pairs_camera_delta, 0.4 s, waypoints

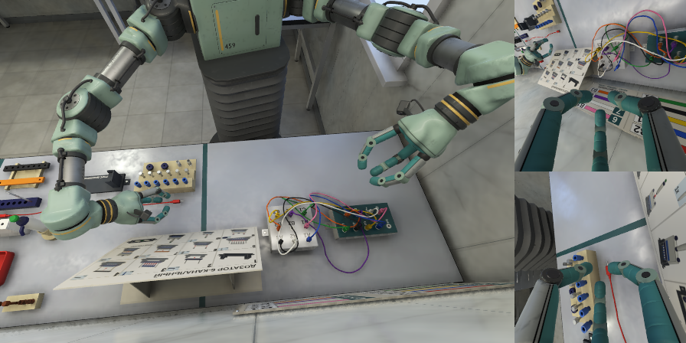R -289 93 702, 50 -3 86, -50 80 32, 28, tips 0 -22 147, 19 11 146, -19 11 146. L 241 0 478, -54 60 59, 72 -3 70, 27, tips 0 21 146, 19 -11 147, -19 -11 146. Base. Camera 777, 0 -45 -89

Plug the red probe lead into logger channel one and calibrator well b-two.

R: position x=-27 y=+10 z=+55 rotation rx=+6.0 ry=+4.3 rz=+6.6 grip=+1 thumb thumb_x=+0 thumb_y=+0 thumb_z=+0 index index_x=+0 index_y=+0 index_z=+1 middle middle_x=+0 middle_y=+0 middle_z=+1 | L: position x=+0 y=+0 z=+0 grip=+1 thumb thumb_x=+0 thumb_y=+0 thumb_z=+0 index index_x=+0 index_y=+0 index_z=+0 middle middle_x=-1 middle_y=+0 middle_z=+0 | base forward=+0 left=+0 turn_left=+0.0
